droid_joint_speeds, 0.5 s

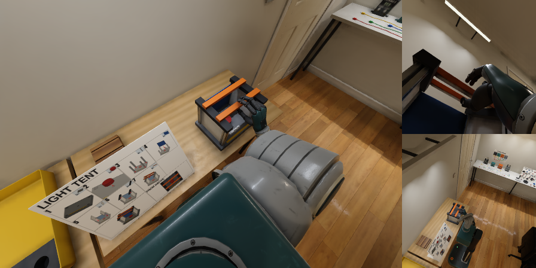R joints -29 -2 52 105 156 -65 -118, 297 -397 215, 100 5 0, 0 1 100, 40, tips 15 19 124, 24 74 126, 7 74 126, -10 40 66, -22 39 59. Torso joints 740. Base. Head -37 62. Camera 100 -42 661, 37 -28 -89, -60 -80 0

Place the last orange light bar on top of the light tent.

[-0.30, -0.02, 0.05, 0.01, 0.28, -0.17, -0.07, 0.58, 0.000, 0.000, 0.000, 0.000, 0.000, 0.000, 0.000, 0.000, 0.000, 0.000, 0.000, 0.000, 0.000, 0.000, 0.000, -0.001, 0.000, 0.000, 0.000, 0.00, 0.00]
